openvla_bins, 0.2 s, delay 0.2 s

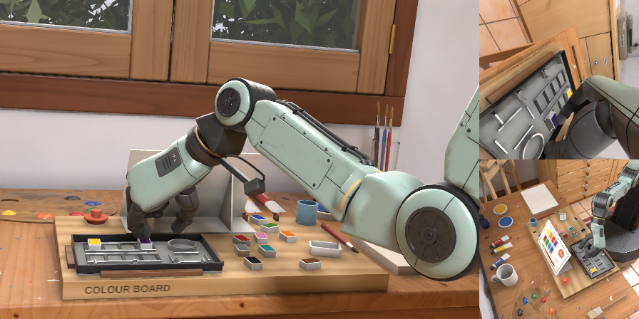R -123 108 1094, -9 63 77, -95 16 -25, 18, tips 19 30 149, 20 82 150, 8 52 89, -14 48 79. Base. Camera 397, 9 -98 -20

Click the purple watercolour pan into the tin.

128 129 128 128 128 128 40 128 128 128 128 128 128 128 128 128 128 128 128 128 128 128
